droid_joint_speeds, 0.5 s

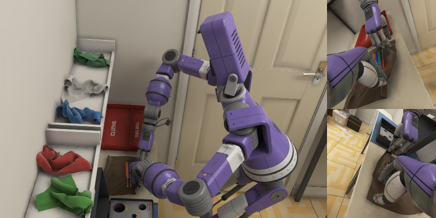R joints 114 45 -121 113 73 -21 -3, 412 -58 34, 0 3 -100, 25 97 3, 35, tips 15 22 124, 22 72 126, 4 71 125, -12 72 122. L joints 100 55 -99 111 87 -34 -26, 439 104 53, 1 -3 -100, -27 96 -3, 0, tips 12 -39 125, 20 -49 125, 4 -50 126, -13 -47 122. Torso joints 376. Base. Camera 472 1266 1305, -7 -80 -59, -100 1 9

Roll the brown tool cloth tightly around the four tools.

[-0.07, -0.02, 0.00, -0.04, -0.07, 0.03, 0.02, 0.65, 0.000, 0.000, 0.000, 0.000, 0.000, 0.000, 0.000, 0.000, 0.000, 0.000, 0.000, 0.000, 0.00, 0.00, 0.00, 0.00, 0.00, 0.00, 0.00, 1.00, 0.000, 0.000, 0.000, 0.000, 0.000, 0.000, 0.000, 0.000, 0.000, 0.000, 0.000, 0.000, 0.000, 0.000, 0.000, 0.000]
